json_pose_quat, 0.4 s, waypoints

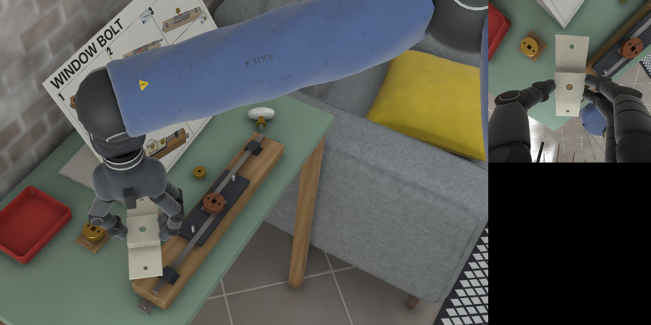R 747 -613 103, -2 -1 -100, -94 -33 2, 48, tips 0 -36 176, 15 35 178, -15 35 178. Base. Camera 466 -66 992, 12 -62 -77, -98 -19 0
{"arm": {"position": [0.747, -0.613, 0.103], "rotation": [0.009, 0.815, -0.580, -0.006], "gripper": 0.048, "thumb": [0.000, -0.036, 0.176], "index": [0.015, 0.035, 0.178], "middle": [-0.015, 0.035, 0.178]}, "base": [0.000, 0.000, 0.000]}

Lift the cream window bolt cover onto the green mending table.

{"arm": {"position": [0.822, -0.527, 0.091], "rotation": [0.006, 0.939, -0.344, -0.003], "gripper": 0.034, "thumb": [0.000, -0.018, 0.171], "index": [0.015, 0.020, 0.174], "middle": [-0.015, 0.021, 0.175]}, "base": [0.000, 0.000, 0.001]}
